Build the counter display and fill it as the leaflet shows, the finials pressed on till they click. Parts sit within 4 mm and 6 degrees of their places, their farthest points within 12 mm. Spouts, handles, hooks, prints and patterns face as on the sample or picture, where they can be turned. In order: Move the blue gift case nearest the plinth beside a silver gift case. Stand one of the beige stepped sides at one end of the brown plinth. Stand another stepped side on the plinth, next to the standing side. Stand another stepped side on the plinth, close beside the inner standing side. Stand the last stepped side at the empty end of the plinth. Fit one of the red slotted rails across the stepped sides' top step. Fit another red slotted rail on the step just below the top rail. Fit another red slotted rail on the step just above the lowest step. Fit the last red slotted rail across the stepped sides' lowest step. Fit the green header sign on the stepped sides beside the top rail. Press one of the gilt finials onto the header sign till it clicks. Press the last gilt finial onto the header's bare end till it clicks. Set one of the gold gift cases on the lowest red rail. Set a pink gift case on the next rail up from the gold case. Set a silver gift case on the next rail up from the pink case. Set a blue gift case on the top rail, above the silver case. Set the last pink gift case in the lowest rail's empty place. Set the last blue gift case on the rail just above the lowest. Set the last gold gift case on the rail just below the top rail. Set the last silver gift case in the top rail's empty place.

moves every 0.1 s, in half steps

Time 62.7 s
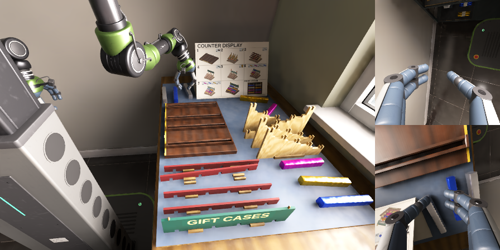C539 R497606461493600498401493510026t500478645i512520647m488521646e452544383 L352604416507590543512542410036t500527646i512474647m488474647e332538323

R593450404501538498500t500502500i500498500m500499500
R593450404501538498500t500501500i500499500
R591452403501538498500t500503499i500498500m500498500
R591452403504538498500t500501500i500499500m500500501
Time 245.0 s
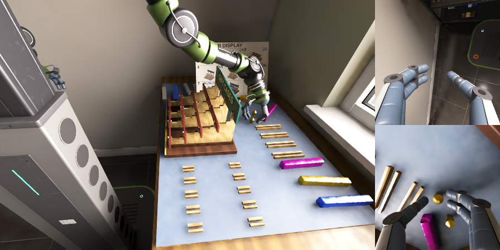C539 R577623415504600497428505569034t500474645i512525647m488525647e492526401 L351598429506590543512542410036t500527646i512474647m488474647e331532337

R498502499
Rt500504500i500496500m500495500
Rt500505500i500495500
Rt500505500i500495500m500495500
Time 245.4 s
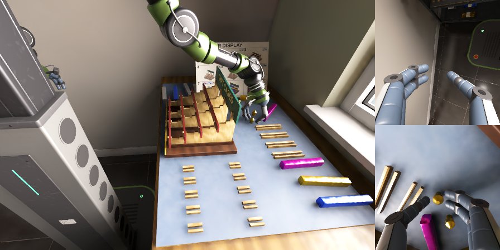C539 R577623415504600497428505569027t500477645i512522647m488521647e492526401 L351598429506590543512542410036t500527646i512474647m488474647e331532337

Rt500505500i500495500m500494500
Rt500505500i500495500m500495500
Rt500505500i500495500m500494500
Rt500505500i500495500m500494500
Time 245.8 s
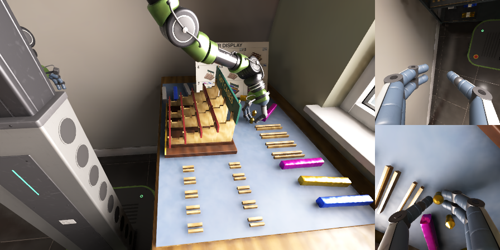C539 R577623415504600497428505569016t500483645i512516647m488515647e492526401 L351598429506590543512542410036t500527646i512474647m488474647e331532337

Rt500505500i500495500m500494500
Rt500501500i500499500m500499500
Rt500516493i500488495m500488495
Rt500530482i500476488m500476487
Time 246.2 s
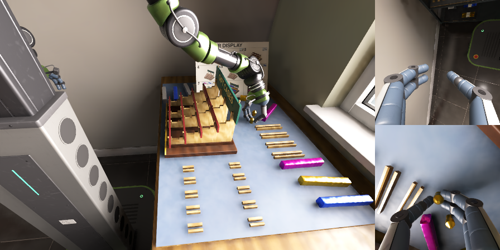C539 R577623415504600497428505569011t500486645i512515647m488513647e492526401 L351598429506590543512542410036t500527646i512474647m488474647e331532337

Rt500539472i500467481m500467480
R498496499t500536474
R498488499t500535476i500466481
R498476496t500534477
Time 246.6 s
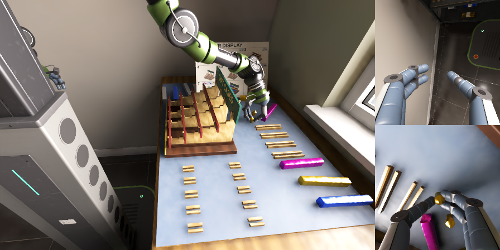C539 R577623415504600497428505569008t500489643i512515646m488512646e492526401 L351598429506590543512542410036t500527646i512474647m488474647e331532337

R493456490500502500500i500466480
R487436481502504501500
R477414467502508504500
R469398454502510504500
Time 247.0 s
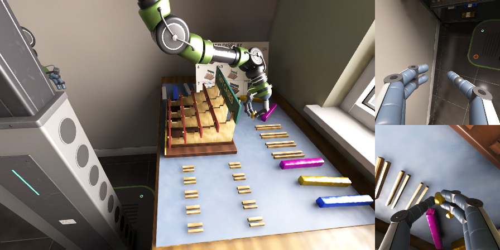C539 R575614413503600497429504571008t500489643i512515646m488512646e485530398 L351598429506590543512542410036t500527646i512474647m488474647e331532337

R461388441504514505500
R458386435505514503500
R453386432507516505500
R451388431505516506500
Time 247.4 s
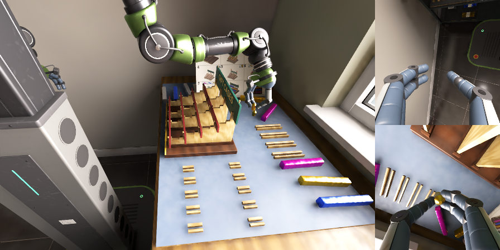C539 R568594402501600500436500577008t500489643i512515646m488512646e475535392 L351598429506590543512542410036t500527646i512474647m488474647e331532337

R449390427505516506500
R447392426505516506500
R441396424505518506500
R437400423505518506500t500533478i500465480m500467480
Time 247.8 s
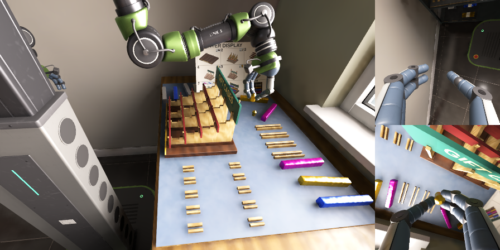C539 R560577390498600503443496582008t500489643i512515646m488512646e469537388 L351598429506590543512542410036t500527646i512474647m488474647e331532337

R431408421507520505500
R428416419507520505500
R428428425507518505500
R433444432505516503500
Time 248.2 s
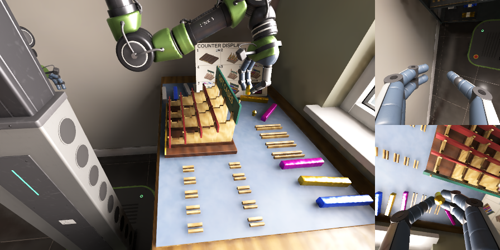C539 R550565379497600507452492587008t500489643i512515646m488512646e463538384 L351598429506590543512542410036t500527646i512474647m488474647e331532337

R442466447505512503500
R456488459502510504500
R473508476
R486520488
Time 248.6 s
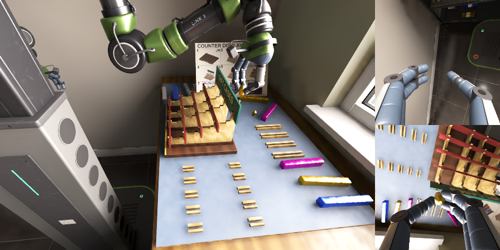C539 R542561372495599510457489590008t500489643i512515646m488512646e459539383 L351598429506590543512542410036t500527646i512474647m488474647e331532337

R493518495
hold
R498504499
hold
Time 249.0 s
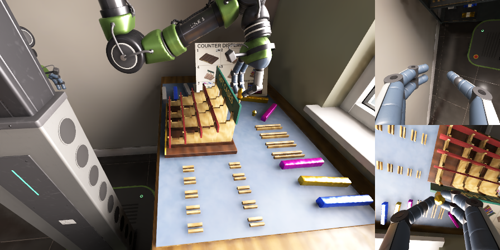C539 R542563371495599509457489590008t500489643i512515646m488512646e457539383 L351598429506590543512542410036t500527646i512474647m488474647e331532337

Rt500533479i500465479
hold
R500502500501500498500
R500506500
R502510501503500500500
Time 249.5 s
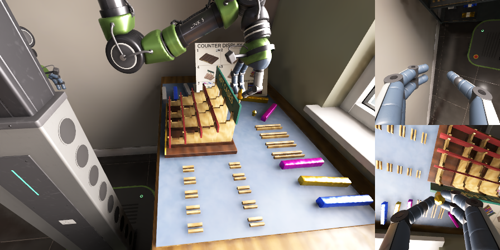C539 R542564371495599510457489590008t500488643i512515646m488512646e457539383 L351598429506590543512542410036t500527646i512474647m488474647e331532337

R502510501503500500500
R500510500
R500508500
R498508499
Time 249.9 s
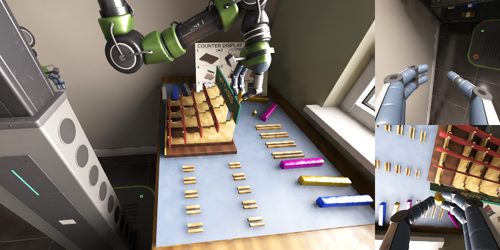C539 R542566371495599511457488590008t500488643i512515646m488512646e457539383 L351598429506590543512542410036t500527646i512474647m488474647e331532337

R498508499
R498510499t500532480i500464478
R498510499
R498512499
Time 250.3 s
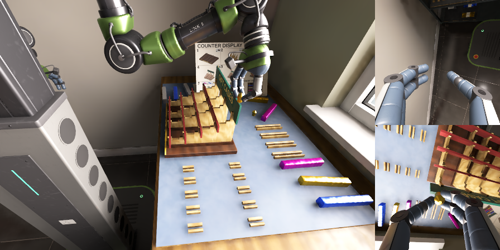C539 R542567371496599511457488590008t500488643i512515646m488512646e456539383 L351598429506590543512542410036t500527646i512474647m488474647e331532337

R498510499
R498510499
hold
R497506500
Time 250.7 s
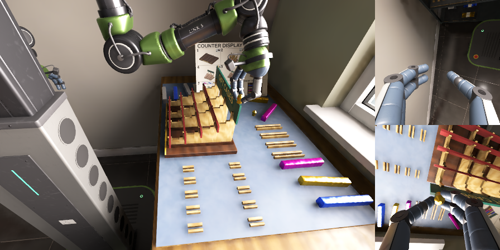C539 R542568371496599511457488590008t500488643i512515646m488512646e456539383 L351598429507590543512542410036t500527646i512474647m488474647e331532337

hold
R500500500
hold
hold
hold
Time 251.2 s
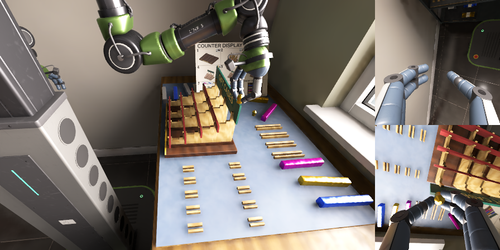C539 R542568371495599511457488590008t500488643i512514646m488512646e456539383 L351598429506590543512542410036t500527646i512474647m488474647e331532337

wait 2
R499508502
R499516502500498500500
R498520503
R498522503
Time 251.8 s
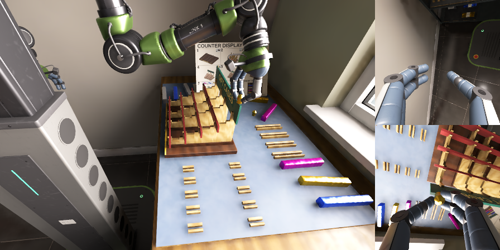C539 R542569371496599511457489589008t500488643i512514646m488512646e456539383 L351598429507590543512542410036t500527646i512474647m488474647e331532337

R499522504t500532481i500464477m500467479
R499522504t500535475i500468482m500468481
hold
hold
hold
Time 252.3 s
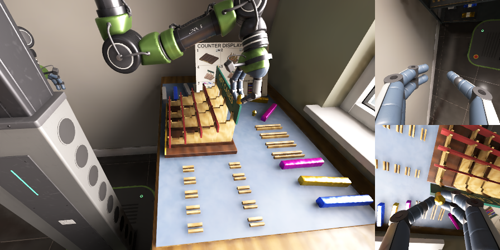C539 R542569371496599511457489589007t500489642i512515646m488512646e456539383 L351598429507590543512542410036t500527646i512474647m488474647e331532337

R499510502
R498502499t500527484i500474488m500475488
R500500497t500510496i500491497m500491497
Rt500499500i500501500m500501500
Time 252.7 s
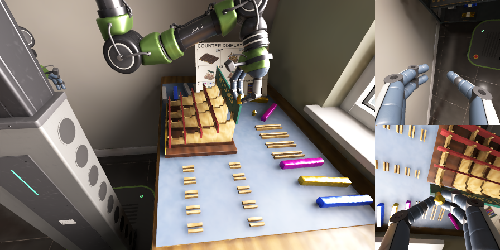C539 R542569371495599511457488589009t500488642i512515646m488513646e456539383 L351598429507590543512542410036t500527646i512474647m488474647e331532337

Rt500498500i500502500m500501500
Rt500497500i500502500m500502500
Rt500497500i500503500m500503500
Rt500493502i500504500m500508500
